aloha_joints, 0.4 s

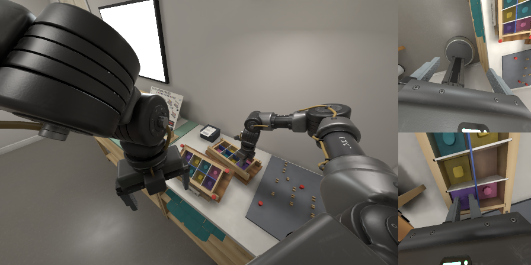R joints 91 58 -113 92 -68 0 106, 490 -470 938, 0 0 -100, 31 -95 0, 20. L joints 137 -1 -96 121 -57 36 -140, 316 -20 1240, 0 0 -100, 0 -100 0, 110. Torso joints 835. Base. Camera 130 -36 1545, 73 -32 -60, -40 -91 0
[2.391, -0.017, -1.670, 2.105, -0.994, 0.629, -2.442, 1.00, 1.582, 1.010, -1.966, 1.607, -1.187, -0.007, 1.846, 0.18, 0.835, 0.000, 0.000, 0.000]

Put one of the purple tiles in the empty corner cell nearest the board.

[2.391, -0.017, -1.670, 2.105, -0.994, 0.629, -2.442, 1.00, 1.556, 1.005, -1.967, 1.594, -1.164, -0.017, 1.839, 0.00, 0.835, 0.000, 0.000, 0.000]
